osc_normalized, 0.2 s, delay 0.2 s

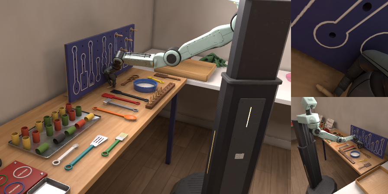R 484 659 20, 14 -19 -97, 80 59 0, 3, tips 20 39 149, 21 70 151, 8 52 85, -13 49 75. Base. Camera -1281 648 744, 90 -11 -42, -10 -99 5

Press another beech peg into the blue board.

[0.000, -0.001, 0.013, 0.000, 0.000, 0.000, 1.00, 0.000, 0.000, 0.000, 0.000, 0.000, 0.000, 0.000, 0.001, -0.017, 0.000, 0.007, -0.017, 0.000, 0.000, 0.000]
